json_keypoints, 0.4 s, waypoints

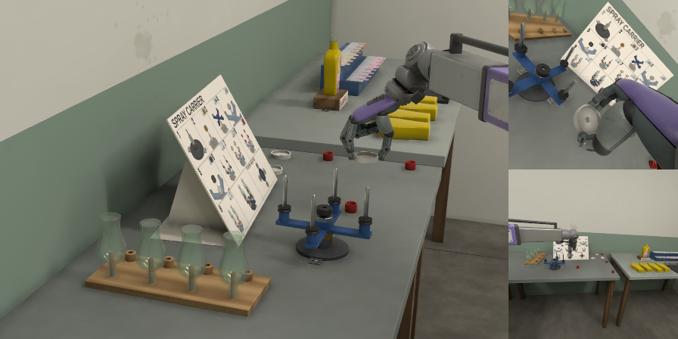R 504 -550 166, -1 0 -100, 98 18 -1, 47, tips 15 16 122, 24 78 123, 7 77 123, -8 28 69, -16 30 60. Base. Camera 240 1141 720, 27 -90 -33, -95 -30 2
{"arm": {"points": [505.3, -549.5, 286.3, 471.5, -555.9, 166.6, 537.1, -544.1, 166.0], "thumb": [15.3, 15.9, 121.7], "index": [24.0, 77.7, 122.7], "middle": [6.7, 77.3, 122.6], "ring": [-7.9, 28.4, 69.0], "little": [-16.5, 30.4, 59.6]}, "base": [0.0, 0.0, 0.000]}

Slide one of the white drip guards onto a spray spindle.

{"arm": {"points": [569.8, -479.5, 305.3, 543.6, -483.4, 185.4, 595.7, -474.6, 185.3], "thumb": [16.0, 30.2, 119.0], "index": [23.3, 70.7, 122.0], "middle": [6.5, 69.2, 120.7], "ring": [-7.8, 28.2, 64.3], "little": [-16.6, 31.3, 57.0]}, "base": [0.1, 0.2, 0.001]}
